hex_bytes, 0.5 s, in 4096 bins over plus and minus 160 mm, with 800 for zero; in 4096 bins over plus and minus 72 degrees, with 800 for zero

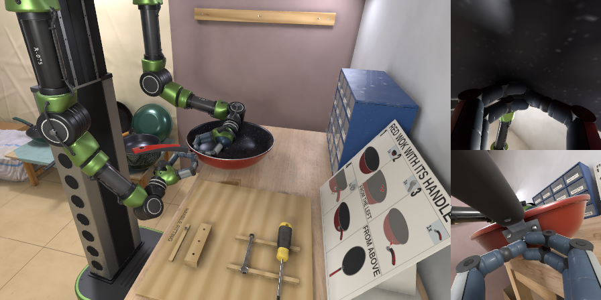R -99 510 859, 79 -34 51, 60 24 -77, 0, tips 0 -8 130, 12 8 131, -12 2 128. L -95 495 860, -81 30 -50, 56 13 -82, 0, tips 0 7 129, 12 -8 131, -12 -2 129. Base. Camera 1439, 1 49 87, 100 -2 0

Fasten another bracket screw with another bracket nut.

800800800800800800FFF8008008008008008008008008008097D47FD880811BE4FFF80081D80E8007F08098007F1809800800800
